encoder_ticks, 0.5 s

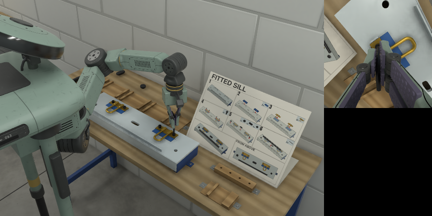R joints -43 104 67 116 65 100 40, 597 -134 139, -2 -6 -100, -88 48 -1, 5. Torso joints 618. Base. Camera -156 -898 976, 54 60 -59, 75 -67 1
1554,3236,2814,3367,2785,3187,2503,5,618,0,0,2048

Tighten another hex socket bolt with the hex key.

1550,3246,2821,3365,2776,3177,2440,0,618,0,0,2048
